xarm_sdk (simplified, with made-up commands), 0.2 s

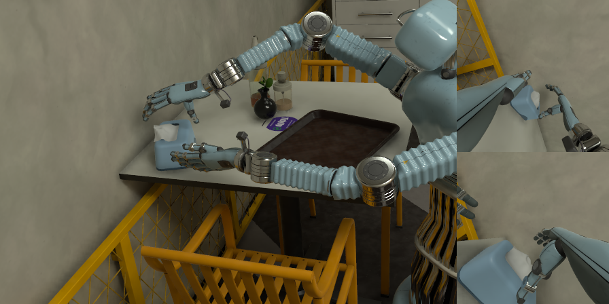R 716 -541 140, 5 -38 -92, 92 -34 19, 108, tips 17 21 126, 27 178 116, 6 181 123, -14 179 114, -37 171 86. L 673 -350 150, -42 -84 33, -76 53 37, 54, tips 57 -140 61, 29 -204 87, 5 -218 92, -20 -206 88, -44 -175 77. Camera 1143 1069 871, -30 -83 -47, -91 40 -12
right.set_servo_cartesian([715.5, -541.3, 140.0, 168.5, 19.6, 65.6])
right.set_gripper_position(850)
right.move_thumb(16.6, 21.4, 126.3)
right.move_index(26.5, 177.6, 116.1)
right.move_middle(6.0, 180.9, 122.6)
right.move_ring(-14.2, 178.7, 114.3)
right.move_little(-37.3, 170.8, 86.0)
left.set_servo_cartesian([672.5, -350.0, 150.3, 47.7, -60.2, 11.6])
left.set_gripper_position(429)
left.move_thumb(57.0, -140.3, 60.8)
left.move_index(28.8, -204.3, 86.6)
left.move_middle(4.7, -218.2, 91.8)
left.move_ring(-19.9, -206.1, 87.6)
left.move_little(-44.4, -175.3, 76.8)

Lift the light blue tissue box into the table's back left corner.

right.set_servo_cartesian([704.6, -535.4, 177.5, 166.7, 19.8, 65.0])
right.move_thumb(16.6, 16.4, 124.3)
right.move_index(27.2, 177.9, 115.6)
right.move_middle(6.1, 181.1, 122.8)
right.move_ring(-14.3, 178.9, 114.1)
right.move_little(-37.6, 170.3, 86.3)
left.set_servo_cartesian([695.2, -324.4, 162.5, 47.5, -61.7, 13.8])
left.move_thumb(57.5, -141.0, 61.0)
left.move_index(28.7, -204.3, 86.6)
left.move_middle(4.4, -217.8, 92.1)
left.move_ring(-20.0, -206.2, 87.4)
